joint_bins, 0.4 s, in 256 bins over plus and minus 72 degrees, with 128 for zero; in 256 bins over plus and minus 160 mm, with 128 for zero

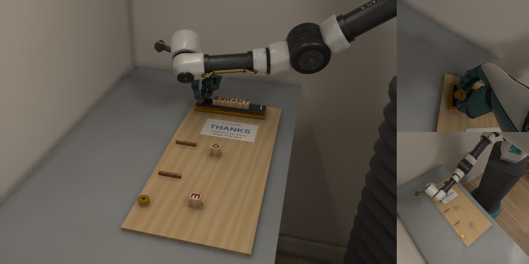R joints 44 22 39 -16 -104 120, 448 -534 43, 0 0 -100, -76 -65 0, 19, tips 9 30 124, 24 64 125, 6 65 124, -10 43 56, -22 42 51. Torso joints 398. Base. Camera 774 592 654, -23 -82 -53, -96 26 1

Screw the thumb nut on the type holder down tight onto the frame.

98 132 175 129 143 79 65 129 126 128 128 129 128 128 129 128 128 128 128 128 128 129 128 128 128 128
